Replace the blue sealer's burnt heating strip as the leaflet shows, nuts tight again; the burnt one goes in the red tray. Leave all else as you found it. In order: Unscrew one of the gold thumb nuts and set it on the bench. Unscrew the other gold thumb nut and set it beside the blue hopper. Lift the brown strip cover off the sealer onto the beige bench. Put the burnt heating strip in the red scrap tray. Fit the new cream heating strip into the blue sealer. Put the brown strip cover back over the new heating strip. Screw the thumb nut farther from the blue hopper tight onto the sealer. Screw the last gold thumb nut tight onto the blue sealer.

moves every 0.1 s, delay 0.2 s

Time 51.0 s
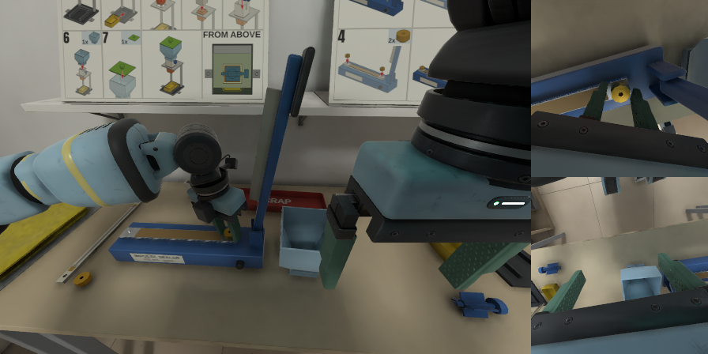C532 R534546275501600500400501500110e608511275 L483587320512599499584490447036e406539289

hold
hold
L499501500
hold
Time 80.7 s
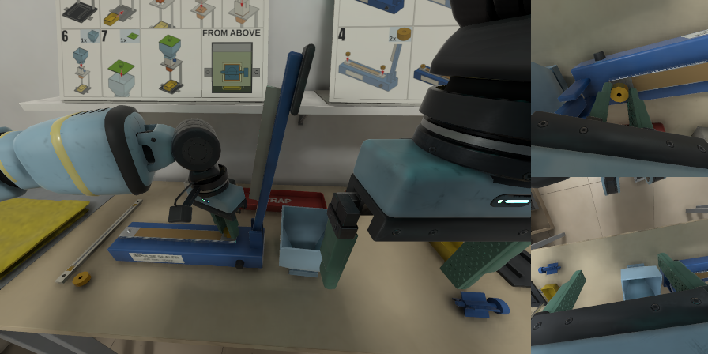C532 R534546275501600500400501500110e608511275 L483586320512599500411511545025e406529287

L500497499
hold
hold
hold
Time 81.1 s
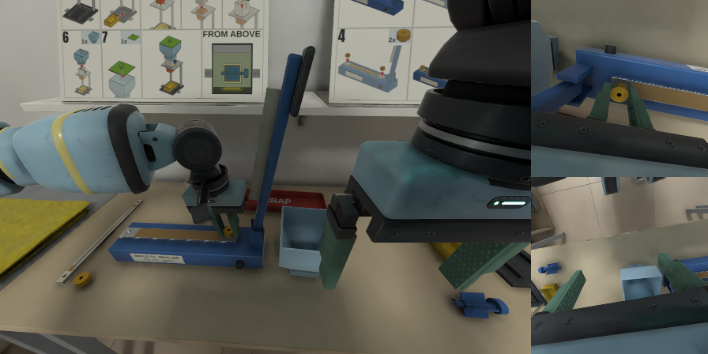C532 R534546275501600500400501500110e608511275 L483586320512599499402512514025e407527287

hold
hold
hold
L500493500
L500487499501502500500
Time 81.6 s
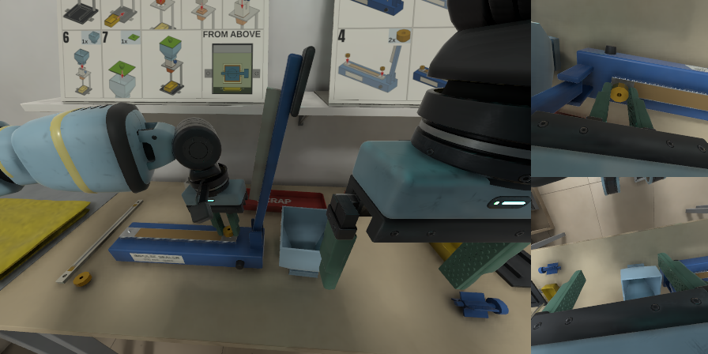C532 R534546275501600500400501500110e608511275 L483585320512599499402512515025e407527287

L499486492502512499500
L499489484503523498500
L500499479504531497500
L502511475505536497500e488508496
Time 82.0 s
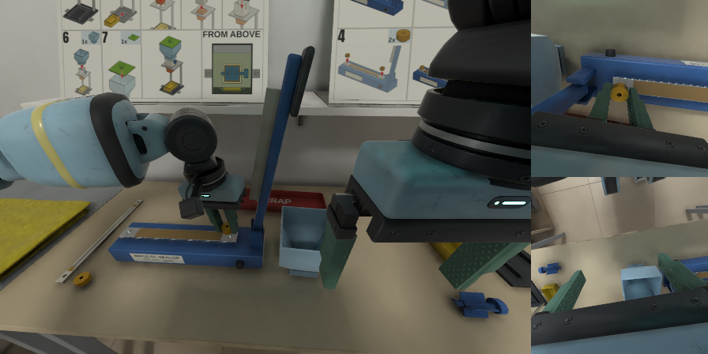C532 R534546275501600500400501500110e608511275 L483580318513599500405513528025e406525286

L507517475506538498500
L512517475506538500500
L516517475506538502500
L520518475506538502500e515506509
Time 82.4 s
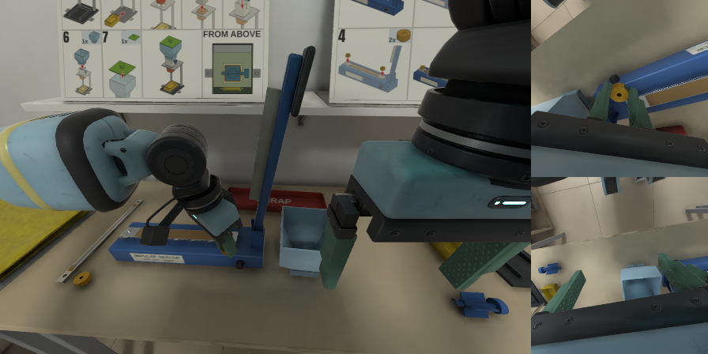C532 R534546275501600500400501500110e608511275 L484584308517599499429513569025e401529285

L522520475506538502500e520504510
L521521477505535502500
L514522484503525502500
L507523491502514501500
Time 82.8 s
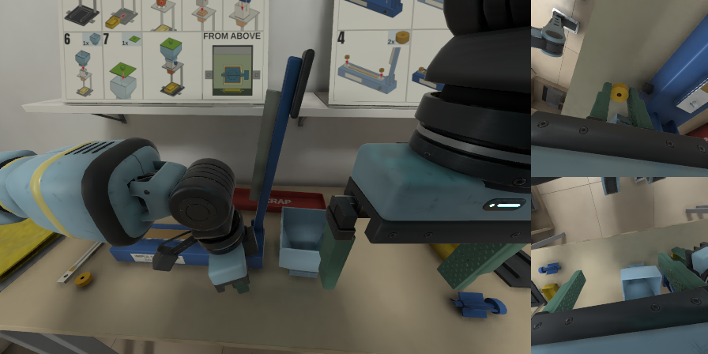C532 R534547275501600500400501500110e608511276 L492593297514599499480504598025e408533289

L503518497
L501512499500501500500
L500506500
L500503500500500500513
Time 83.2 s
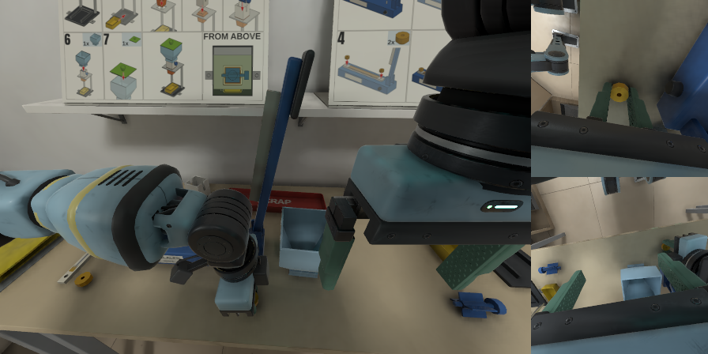C532 R534547275501600500400501500110e608512276 L496602293512599499505500600025e413538292

hold
hold
hold
hold
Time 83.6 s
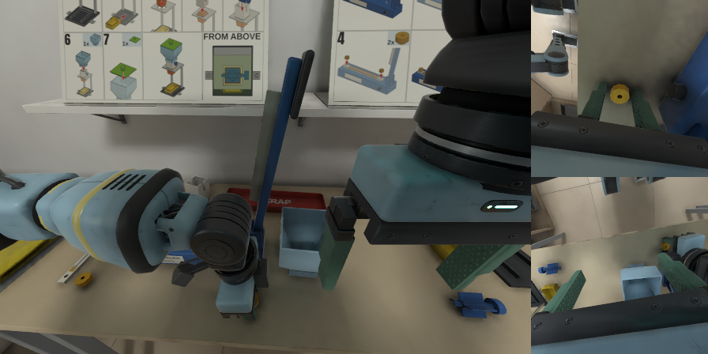C532 R534547275501600500400501500110e608512276 L496604292512599499506500600038e413539292

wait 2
L500491500
L498481501500500500510
L489475505500499501500
L478472510
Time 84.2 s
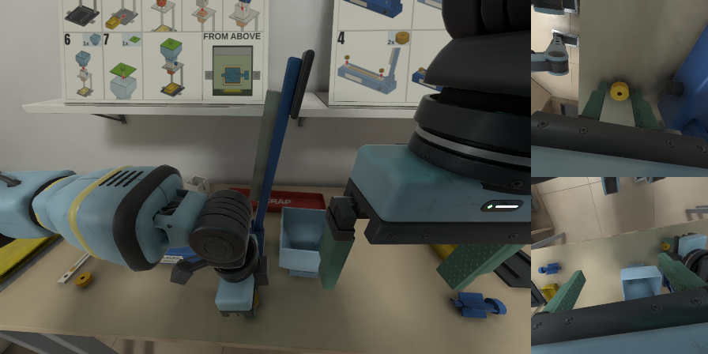C532 R534547275501600500400501500110e608512276 L496602292512599499505500600038e413538292

L466476514500498502500e472486486
L458482518499497502500e469490482
L455485520499497503500
L454485522500498503500
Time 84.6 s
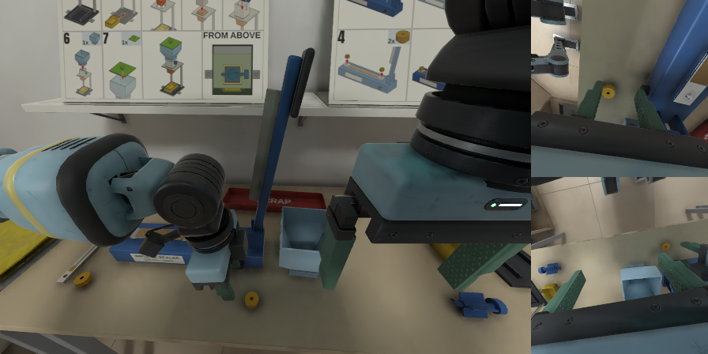C532 R534546275501600500400501500110e608511275 L485590297510600499503500600048e405532287

L455486522500499503500
L456486523500500503500
L456487525500501503500e481497484
L456488525501502503500e484496485
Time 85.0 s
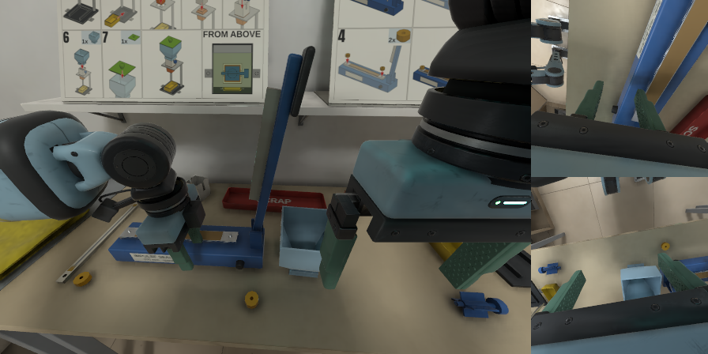C532 R534546275501600500400501500110e608511275 L465583307506600499500501600048e392531279

L459489524501503503500e487499488
L463490522501503503500e492499492
L472492517501502503500
L481495511
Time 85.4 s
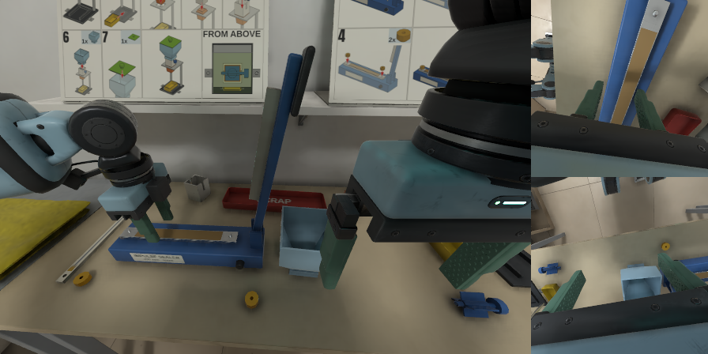C532 R534546275501600500400501500110e608511275 L446578318502600499504501600048e384530273

L491497506
L497499503500500501500
hold
hold
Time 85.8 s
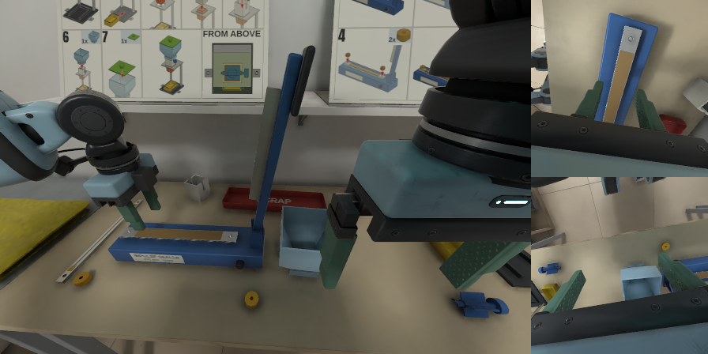C532 R534546275501600500400501500110e608511275 L439576322500600500505500600048e382530271

L500500500
hold
L502502500500500500496
L513509499
L525518499500501500500
L531525499
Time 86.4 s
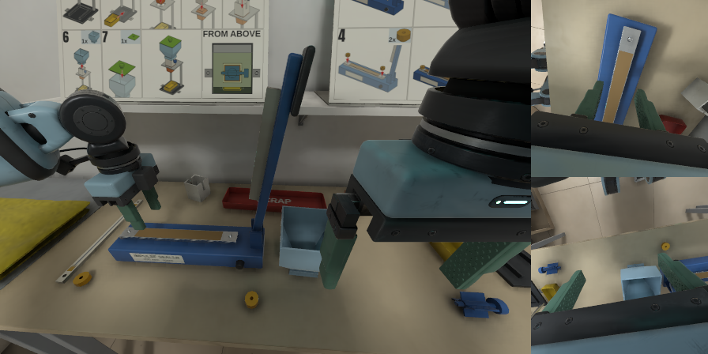C532 R534546275501600500400501500110e608511275 L439576323500600500505500600045e383530271

L529528498
L517524498e508505508
L505517500
L500509501
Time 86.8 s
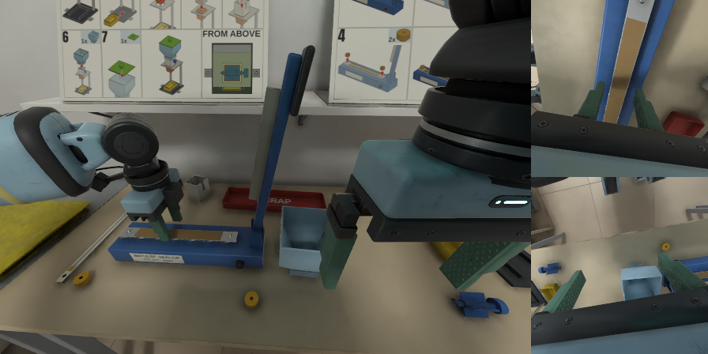C532 R534546275501600500400501500110e608511275 L450584322500600500506500600044e388533277

hold
L500500500
L500499500500500500460
L500500500500500500460
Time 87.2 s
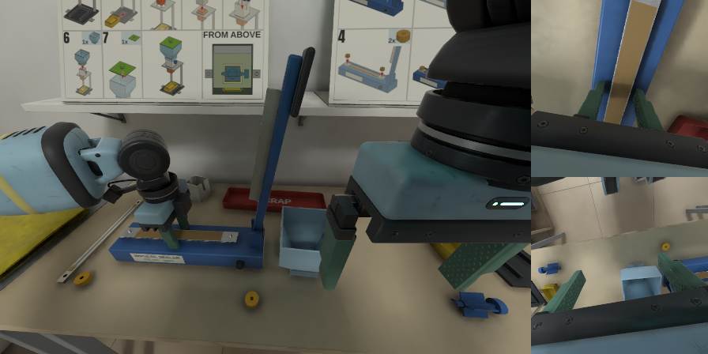C532 R534546275501600500400501500110e608511275 L453591322500600500506500600044e389535278

L500500500500500500463
hold
hold
hold
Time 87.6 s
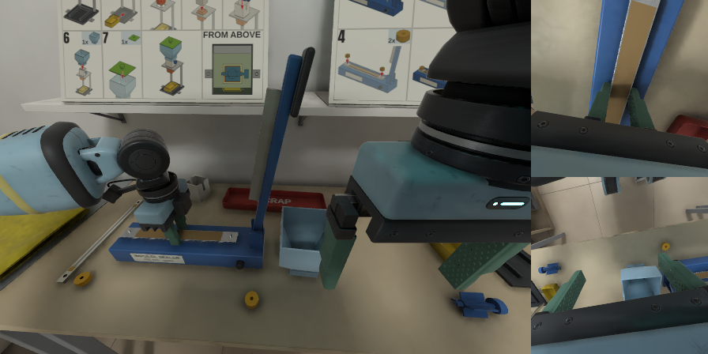C532 R534546275501600500400501500110e608511275 L453591322500600500506500600027e389535278

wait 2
L500495500
L500490500
L500486500
L500485499
L500485500
L500487500
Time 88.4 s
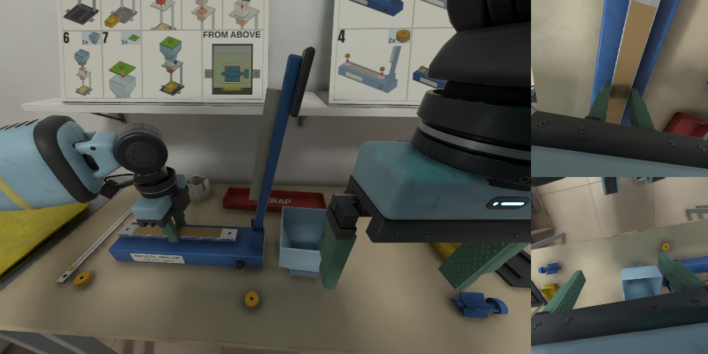C532 R534546275501600500400501500110e608511275 L452587322500600500506500600027e389533278

L500492500
L500497500
hold
hold
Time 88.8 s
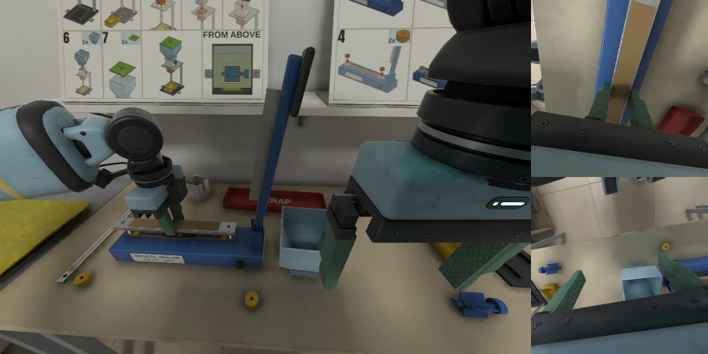C532 R534546275501600500400501500110e608511275 L452582322500600500506500600027e390531278

L501501487500501500500
L501504473500501501500
L499512464e486501488
L498521460e484506487
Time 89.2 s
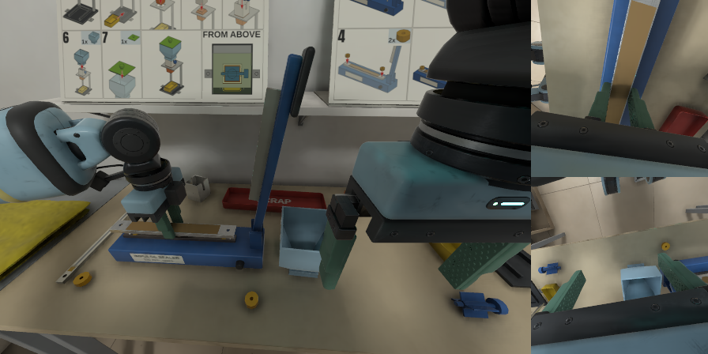C532 R534546275501600500400501500110e608511275 L453582318499600500507500600027e389531277

L497529463e483512488
L496533470499500499500e486513489
L497531481
L499526491500500499500
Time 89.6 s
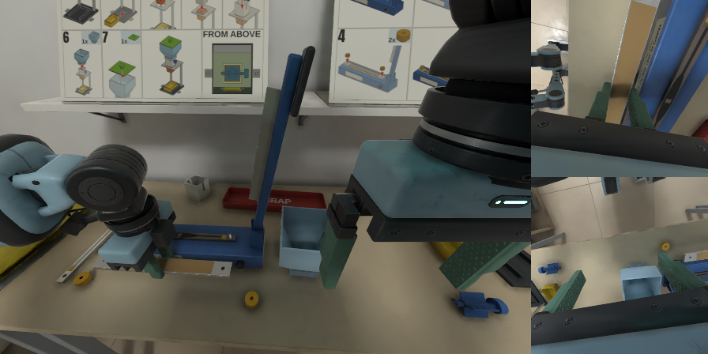C532 R534546275501600500400501500110e608511275 L452592302499600500507500600027e382534272

L499519497
L499512499
L500506500
L500502501500500500513
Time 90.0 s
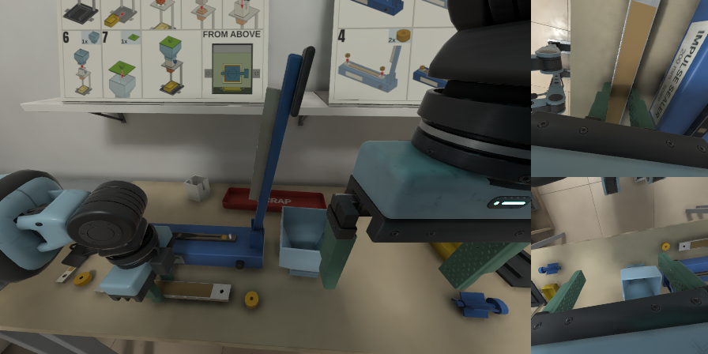C532 R534546275501600500400501500110e608511275 L451603298500600500507500600027e379539270

hold
hold
hold
hold
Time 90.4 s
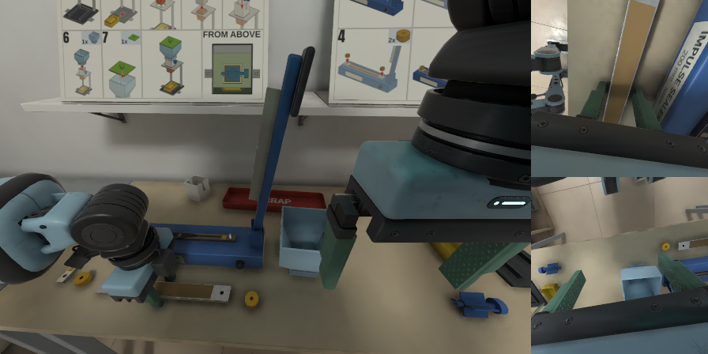C532 R534546275501600500400501500110e608511275 L451604298500600500507500600040e379540270

hold
L501494499
L500485500500500500497
L497472506
L494463513
L490460521e501483497
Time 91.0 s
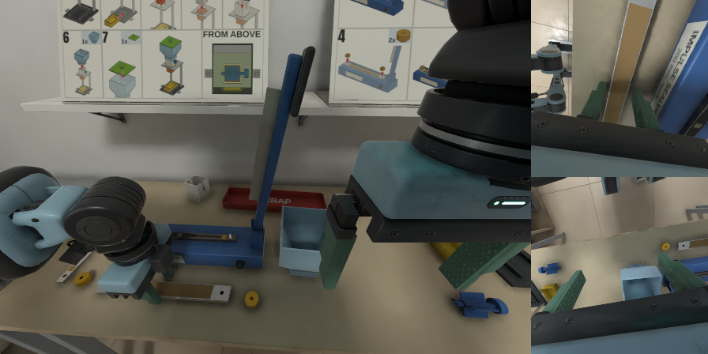C532 R534546275501600500400501500110e608511275 L451599298500600500507500600037e379539270

L487461527e502482498
L485461530
L485462530
L486464528
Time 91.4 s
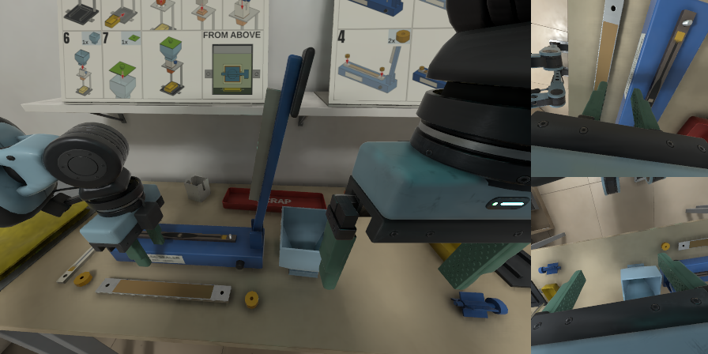C532 R534547275501600500400501500110e608511275 L446582308500600500507500600037e380532269

L488468525
L491476519
L494485512
L497493506
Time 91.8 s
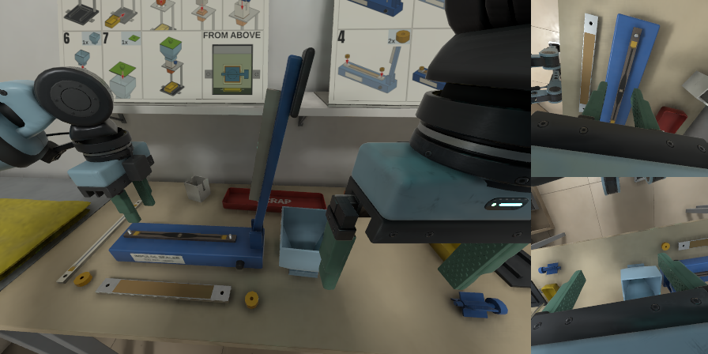C532 R534547275501600500400501500110e608511275 L441568319500600499507501600037e383527270

L499497502
hold
L500500500
hold
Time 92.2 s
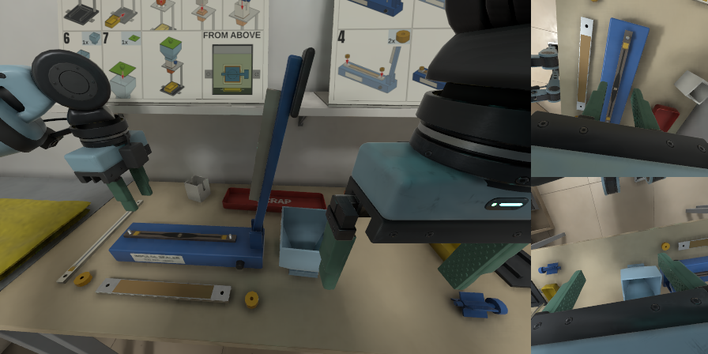C532 R534547275501600500400501500110e608511275 L439564323500600500507500600037e384526271

hold
L506511500500500498497e499503500
L512522500500500495500e498506500
L514528500500500494500e497511501
L516529500500499493500
L517530500500499493500
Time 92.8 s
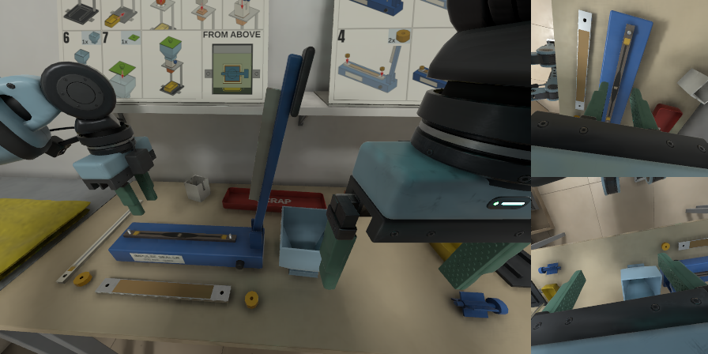C532 R534546275501600500400501500110e608511275 L441567322502600500507500600034e384527271

L516531499500500493500
L516529499500500494500
L514526500500500494500
L509519500
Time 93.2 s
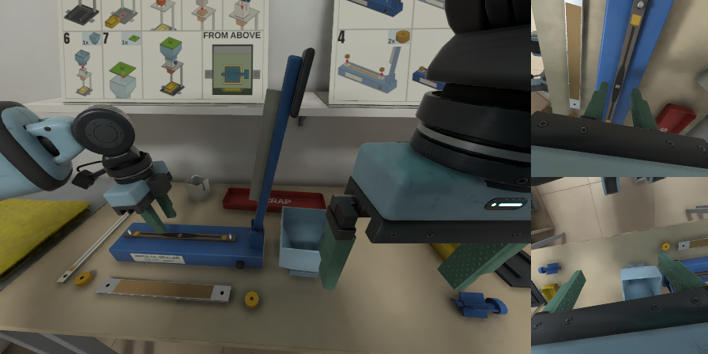C532 R534547275501600500400501500110e608511275 L449582322514599499506500600034e383534273

L502512500
L500506500
hold
hold
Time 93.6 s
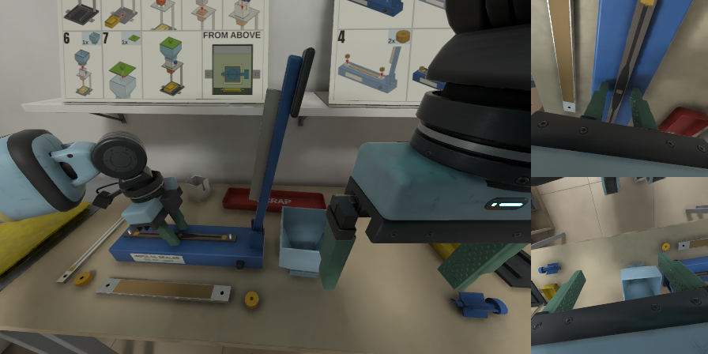C532 R534547275501600500400501500110e608511275 L453591322519598499506500600034e383539274

L500500500500500500466
hold
hold
hold
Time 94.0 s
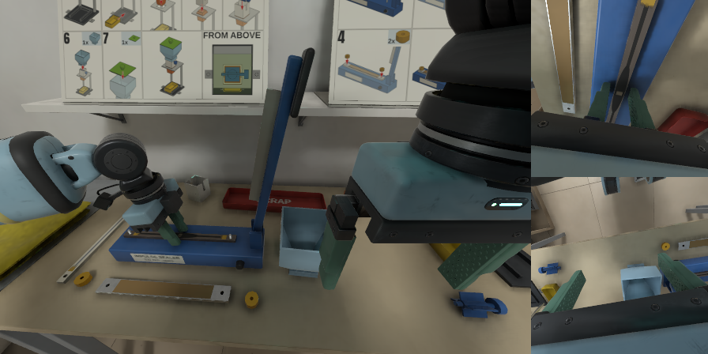C532 R534547275501600500400501500110e608511275 L453591322519598499506500600022e383540274

hold
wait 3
L500495500
L500490500e501493500
L500486500e502490500
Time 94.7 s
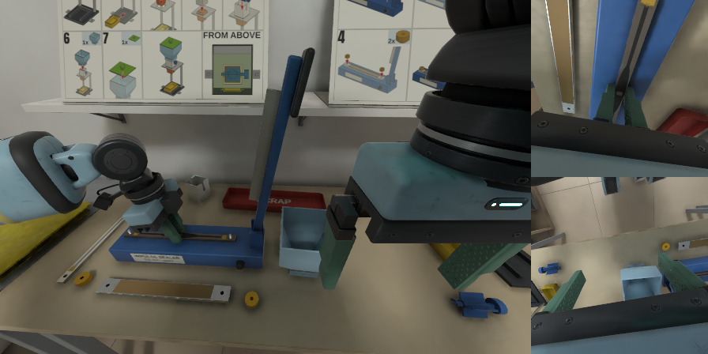C532 R534547275501600500400501500110e608511275 L453591322519598499506500600015e383540273

L500485500
L500485500
L500487500
L501491500
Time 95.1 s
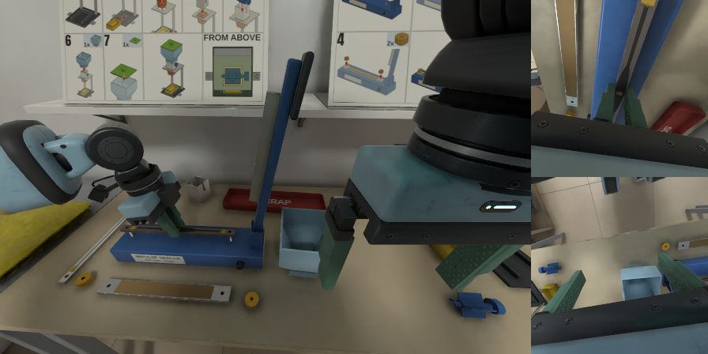C532 R534547275501600500400501500110e608512276 L453586322519598499506499600015e383537274

hold
hold
hold
L509502511506497499500
L520503523513493499500
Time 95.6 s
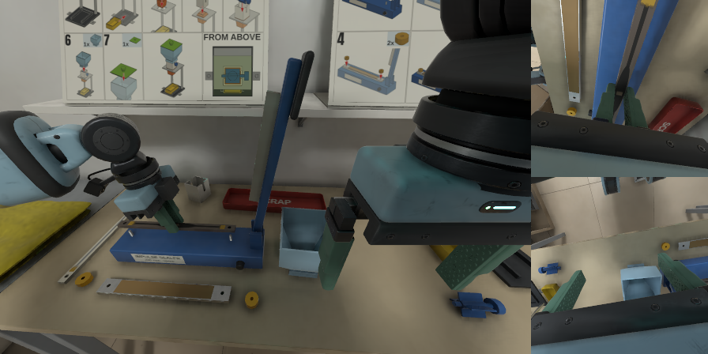C532 R534547275501600500400501500110e608512276 L453583322519598499506499600015e383536274

L530504532517491499500
L536504537519492499500e521497517
L540504539518494499500e529497521
L542503537516497499500e531500521
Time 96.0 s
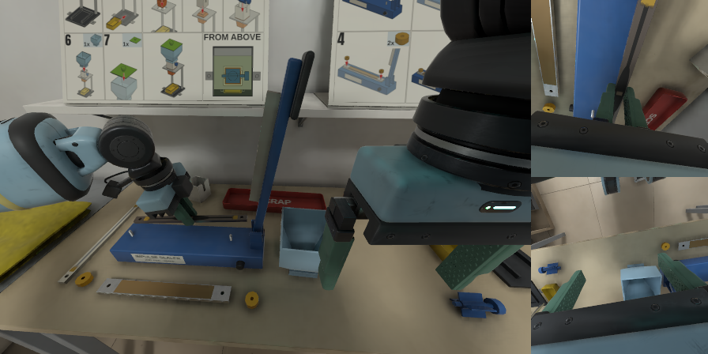C532 R534547275501600500400501500110e608512276 L461584331519597517497483599015e387536277

L543504534512501499500e536502522
L544506532508504500500e539504521
L544506531506505501500e543506520
L544505530506506502500e545504517
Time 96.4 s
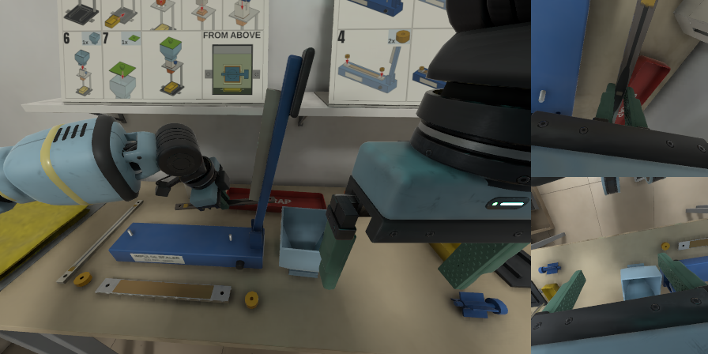C532 R534546275501600500400501500110e608511275 L479585347520590539493462592015e402535286

L542506529505506502500
L539506526504506501500
L530504520504505501500
L520502514503503501500
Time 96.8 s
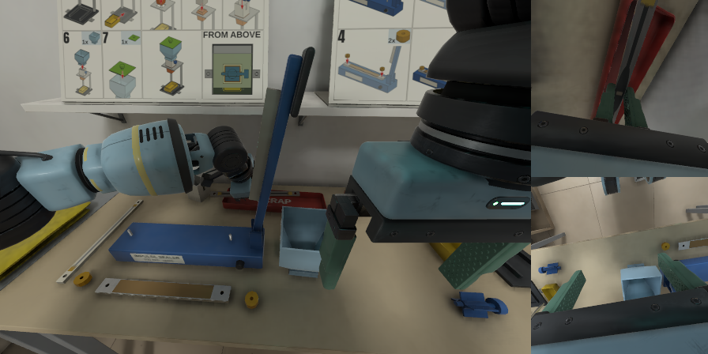C532 R534546275501600500400501500110e608511275 L496588358521588544501455589015e422537294

L510500507
hold
hold
hold
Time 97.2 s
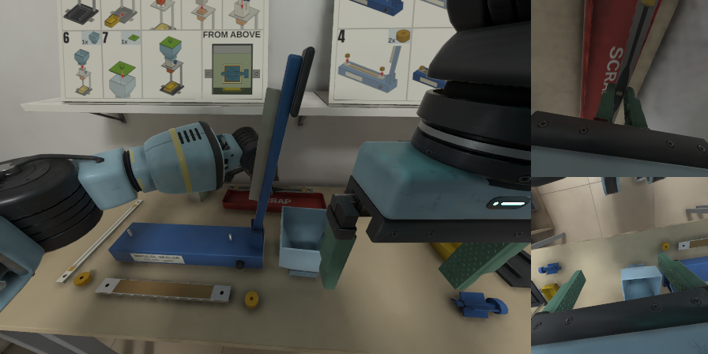C532 R534546275501600500400501500110e608511275 L508590366522586546507452587015e433540296

L501509500495501500500
L503519500490501501500
L504522501488501501500
L504520500489501501500
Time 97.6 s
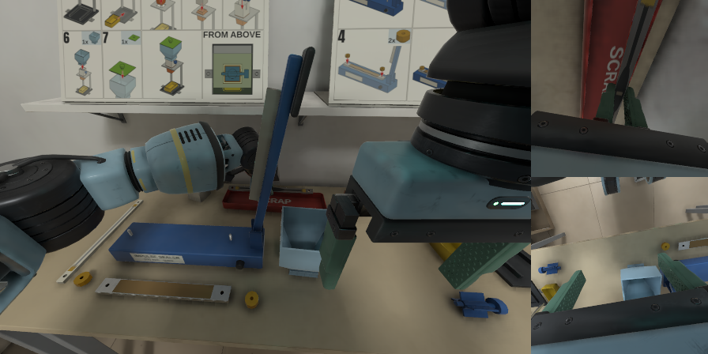C532 R534546275501600500400501500110e608511275 L508590366522586545507452588015e434541296

L502516500492501500500
L500511500496501500500
L499505500
L500502500499500500511
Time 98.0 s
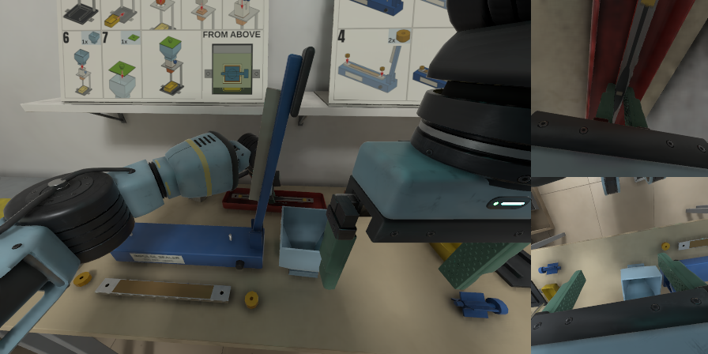C532 R534546275501600500400501500110e608511275 L509600366522593528509469595015e442546297

L500500500
hold
hold
hold
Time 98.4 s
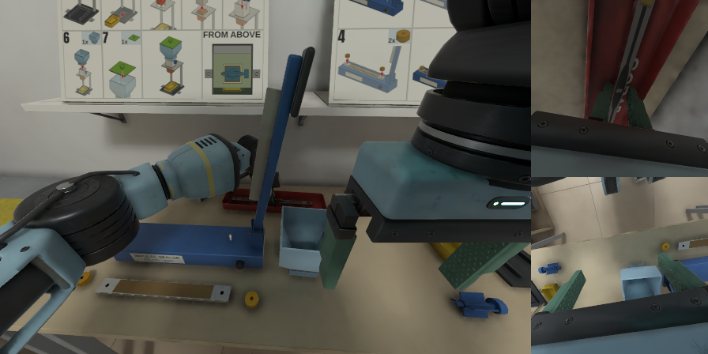C532 R534546275501600500400501500110e608511275 L509601366522594526509471595026e443547297

hold
L500493500503500500500e495492500
L500485500506499500500
L500478500508499500500
L497477499508498499512
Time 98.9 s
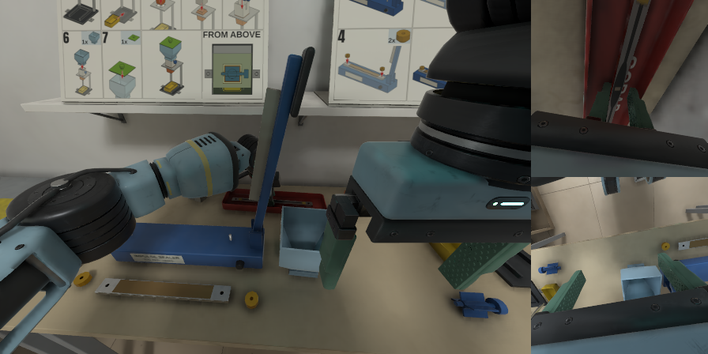C532 R534547275501600500400501500110e608511275 L509599366522593529509468594026e442546297

L482482491504493496500
L464490482499487493500
L454493478497484491500e441494488
L452493476497483490500e442493484
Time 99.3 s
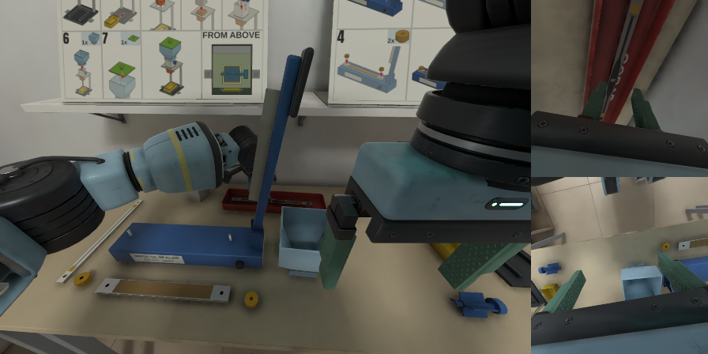C532 R534547275501600500400501500110e608511275 L504591363523589539500460592038e432541296

L452493475496483490500e443497479
L452492475496484490500e447499476
L452492475495484490500
L451493475495483490500
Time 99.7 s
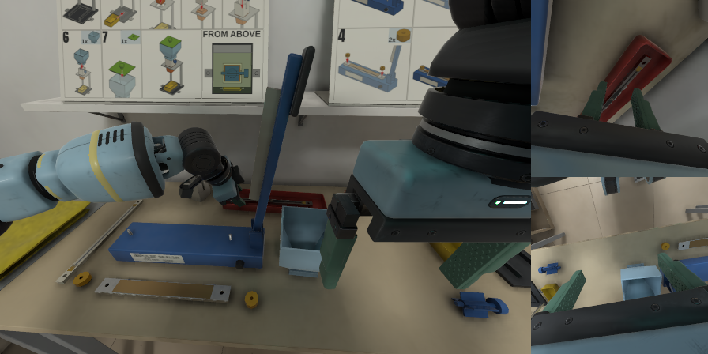C532 R534546275501600500400501500110e608511275 L483587353525587541471466590038e407538289

L451493475495483490500
L451493475495483489500e456503461
L451494476495484489500e461501459
L451494476495484490500
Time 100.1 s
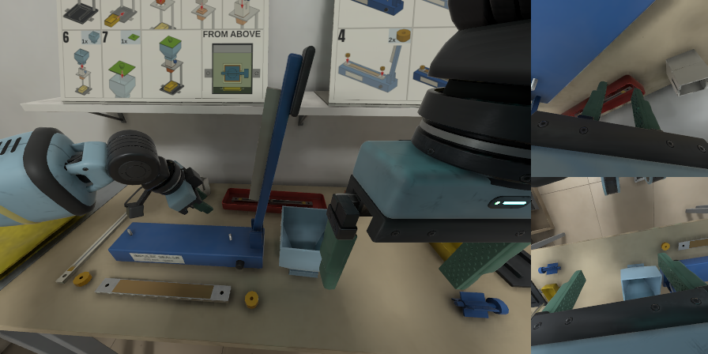C532 R534546275501600500400501500110e608511275 L461584342528586543445478580038e386540276

L450495476493483492500
L449498478490483493500
L448501481487482496500
L446506482483481499500
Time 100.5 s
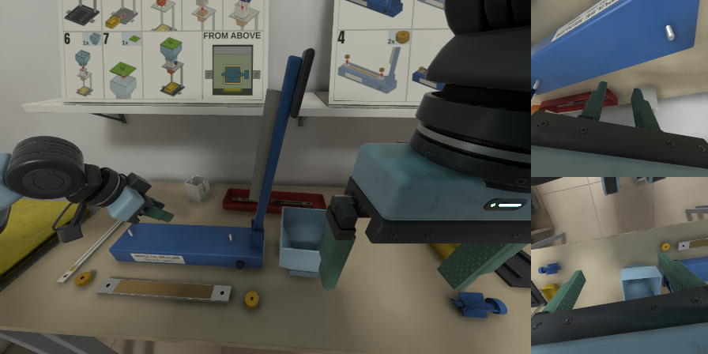C532 R534547275501600500400501500110e608512276 L440582331529586542424494564038e369542257

L445509484480479503500
L444511487478479506500e498496497
L445512488478479508500e501495502
L449511489480480509500e503497507
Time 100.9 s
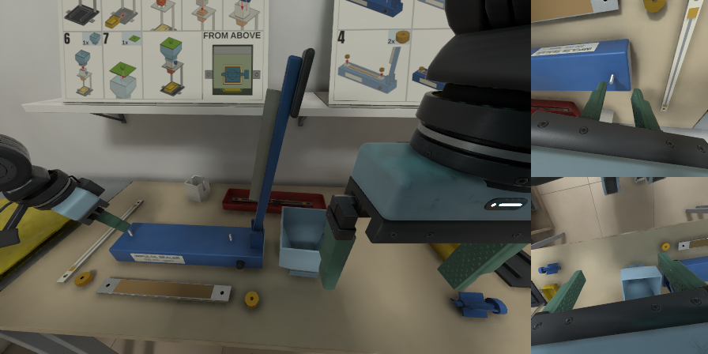C532 R534547275501600500400501500110e608511276 L416584324518595526408507538038e364543246

L461509492484484508500
L473506495489490507500
L486503497495495504500
hold
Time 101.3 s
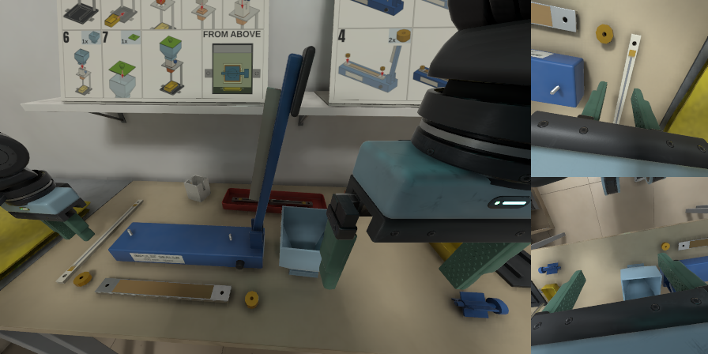C532 R534546275501600500400501500110e608511275 L397588320504600505401503513038e364541247

hold
hold
hold
hold
hold
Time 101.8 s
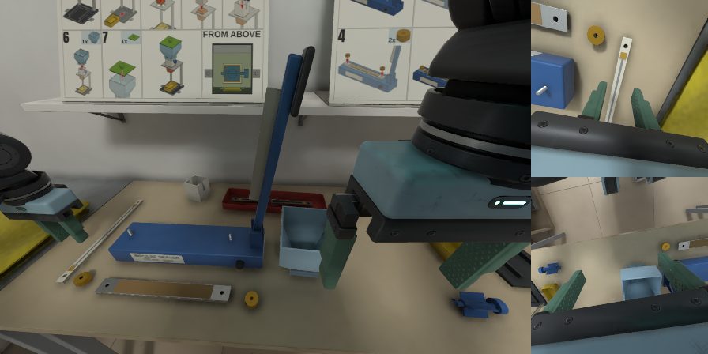C532 R534546275501600500400501500110e608511275 L394589319500600500400500508038e364541248

L501499501
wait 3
L500512500500500500496
L501524501500499500500
L501529501
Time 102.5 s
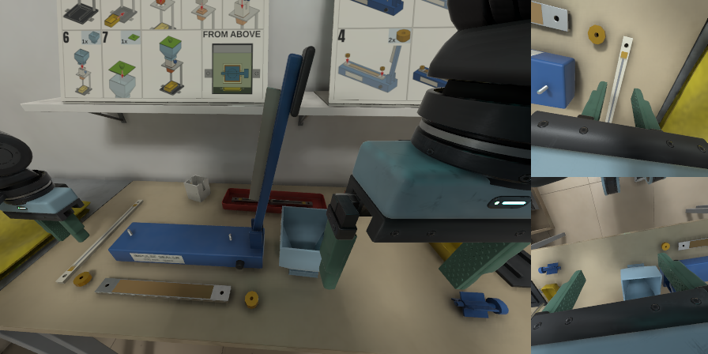C532 R534546275501600500400501500110e608511275 L394588319500600501400500508038e364541248

L501528500499499501500
L500521500
L500512500
L500505500
